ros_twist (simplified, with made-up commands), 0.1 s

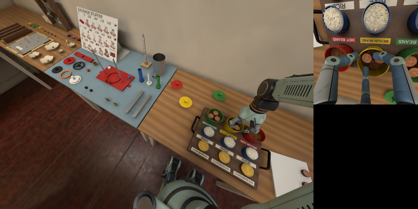R 391 -53 78, -12 -19 -97, 49 84 -22, 40, tips 0 -28 146, 24 14 147, -24 14 146. Base. Camera 33 242 613, 42 24 -88, 50 -87 0

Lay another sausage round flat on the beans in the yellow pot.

twist: {linear: {x: 0.000, y: 0.000, z: 0.043}, angular: {x: 0.00, y: 0.00, z: 0.00}}
gripper: {position: 0.040}
thumb: {thumb_x: 0.000, thumb_y: 0.000, thumb_z: 0.000}
index: {index_x: 0.000, index_y: 0.000, index_z: 0.000}
middle: {middle_x: 0.000, middle_y: 0.000, middle_z: 0.000}
cmd_vel: {linear: {x: 0.000, y: 0.000}, angular: {z: 0.00}}
